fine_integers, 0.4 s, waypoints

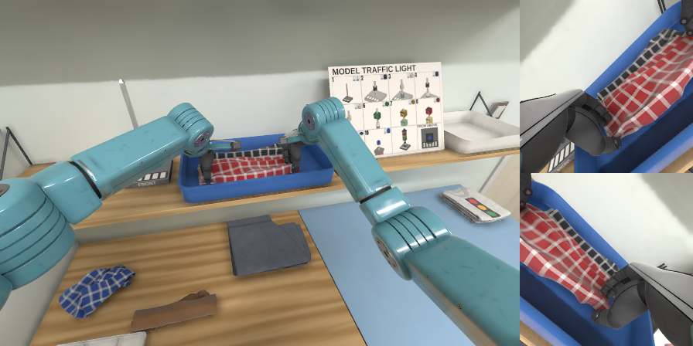R 656 -237 1197, 6 0 -100, 100 0 6, 33, tips 15 23 125, 21 71 125, 4 71 126. L 655 5 1199, 6 1 -100, -100 0 -6, 32, tips 15 -23 125, 21 -70 125, 4 -70 125. Base. Head -13 34. Camera 109 -19 1564, 80 -18 -57, -22 -98 0
65588,-23690,119689,21867,21914,642,3272,1481,2297,12463,2110,7062,12527,443,7076,12566,65504,492,119890,-21878,21871,-618,3229,1468,-2286,12472,2091,-7000,12515,427,-7031,12544,0,0,0,-2208,6016

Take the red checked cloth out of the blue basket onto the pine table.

67201,-23695,128245,20981,20872,2652,3270,1474,2311,12463,2104,7114,12593,448,7140,12540,67164,459,128279,-20815,20954,-2606,3258,1478,-2282,12474,2074,-7059,12524,430,-7039,12540,-1,-6,-1,-2199,6040
